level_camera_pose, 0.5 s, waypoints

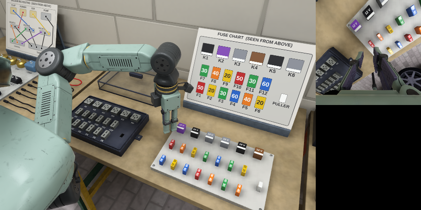R 4 566 557, -1 100 -1, 38 0 -93, 26. Base. Camera 675, -3 65 76, 100 5 0
R501641389499600499538500407026 B500500500

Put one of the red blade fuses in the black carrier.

R504653387500600500587500450026
